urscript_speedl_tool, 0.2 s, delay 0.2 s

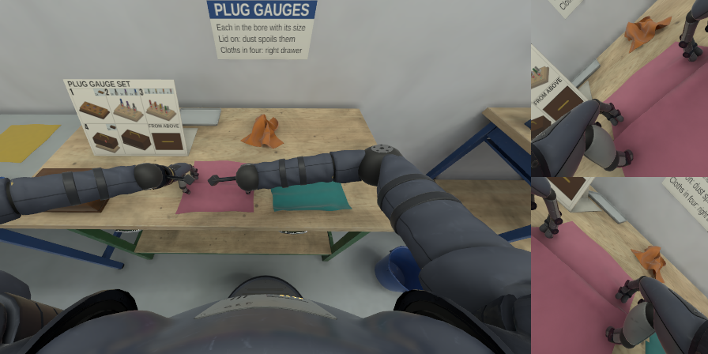R -69 578 378, 0 100 1, -10 -1 99, 51, tips 15 14 124, 23 80 125, 7 81 125, -10 40 66, -21 40 60. L -291 578 381, 0 100 1, -11 1 -99, 52, tips 14 -14 125, 24 -81 125, 6 -81 125, -10 -40 66, -21 -39 60. Base. Head 0 54. Camera 1494, 0 81 58, 100 0 0

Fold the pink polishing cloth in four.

speedl(in_tool([0.000, 0.015, 0.000, 0.00, 0.00, 0.00]), a=5) # right
rq_move(66) # right
set_thumb([0.001, -0.021, -0.003]) # right
set_index([0.000, 0.013, 0.000]) # right
set_middle([-0.005, 0.021, -0.004]) # right
set_ring([0.000, 0.000, 0.000]) # right
set_little([0.000, 0.000, 0.000]) # right
speedl(in_tool([0.001, -0.010, 0.000, 0.00, 0.00, 0.00]), a=5) # left
rq_move(66) # left
set_thumb([0.000, 0.021, -0.005]) # left
set_index([0.000, -0.012, 0.000]) # left
set_middle([0.000, -0.018, 0.000]) # left
set_ring([0.000, 0.000, 0.000]) # left
set_little([0.000, 0.000, 0.000]) # left
set_base([0.000, 0.000, 0.00])
set_head([0.00, 0.00])
